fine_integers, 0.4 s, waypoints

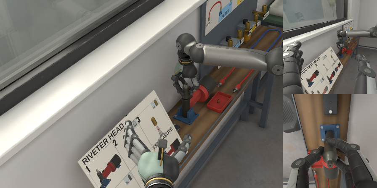R 599 -256 151, 0 0 -100, 99 -15 0, 29, tips 0 -22 145, 23 3 145, 0 26 146, -23 -4 141. L 465 334 484, 41 -91 -7, -90 -39 -21, 126, tips 0 76 145, 23 -74 147, 0 -74 147, -23 -74 147. Base. Camera 190 906 1127, 37 -69 -62, -91 -42 -8
59904,-25617,15100,23851,20431,-34,2945,0,-2151,14517,2303,253,14503,0,2564,14620,-2303,-386,14066,46456,33430,48399,15032,-12168,16122,12610,0,7575,14486,2303,-7410,14652,0,-7410,14652,-2303,-7410,14652,0,0,0

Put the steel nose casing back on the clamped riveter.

59936,-25754,15099,12678,28653,-17,4763,0,-2932,14454,2303,2589,14667,0,3463,14625,-2303,2468,14604,46470,33397,48400,15035,-12184,16123,12610,0,7576,14485,2303,-7410,14652,0,-7410,14652,-2303,-7410,14652,-33,15,3
